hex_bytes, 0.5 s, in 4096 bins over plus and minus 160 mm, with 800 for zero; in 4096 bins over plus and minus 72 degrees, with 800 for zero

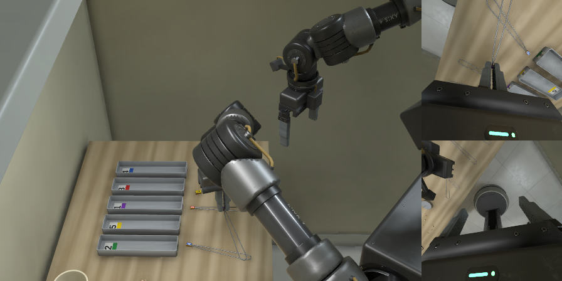R 170 909 1122, 0 100 0, 64 0 77, 110. L -15 1120 1081, 0 100 -4, -96 -2 -27, 6. Camera 1201, -3 64 77, 100 4 0

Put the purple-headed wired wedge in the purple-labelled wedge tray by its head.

8008018008008008000006909AF7F57A580EC19FFF
